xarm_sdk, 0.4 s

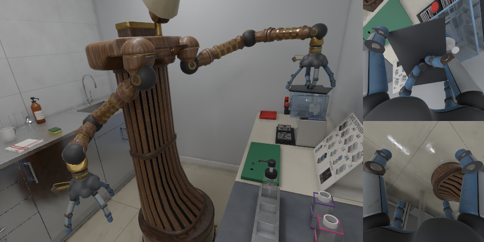R 3 -616 57, 0 0 -100, 0 100 0, 195, tips 0 -110 179, 109 0 179, 0 109 179, -109 0 179. L 788 356 413, 0 0 -100, -29 96 0, 21, tips 0 19 178, 116 0 177, 0 -21 178, -115 0 177. Base. Camera 726 -983 695, -49 80 -36, 87 49 -9
right.set_servo_cartesian([2.7, -616.2, 56.6, 179.9, -0.1, 180.0])
right.set_gripper_position(850)
right.move_thumb(0.0, -109.6, 178.9)
right.move_index(109.4, 0.0, 179.0)
right.move_middle(0.0, 109.4, 179.0)
right.move_ring(-109.4, 0.0, 179.0)
left.set_servo_cartesian([788.4, 356.4, 412.7, 179.9, -0.2, -162.9])
left.set_gripper_position(91)
left.move_thumb(0.0, 19.0, 178.3)
left.move_index(115.7, 0.1, 177.2)
left.move_middle(0.2, -21.5, 178.2)
left.move_ring(-115.2, 0.0, 177.1)
base.move(0.0, 0.0, 0.0)

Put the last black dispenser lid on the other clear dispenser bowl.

right.set_servo_cartesian([2.8, -616.3, 56.8, 179.9, -0.2, 180.0])
left.set_servo_cartesian([791.6, 447.9, 416.2, 179.8, 0.0, -151.0])
left.set_gripper_position(26)
left.move_thumb(0.0, -2.1, 165.4)
left.move_index(116.3, 0.1, 176.8)
left.move_middle(-1.8, 8.5, 159.2)
left.move_ring(-115.7, 0.0, 176.7)
base.move(0.0, -0.1, 0.0)
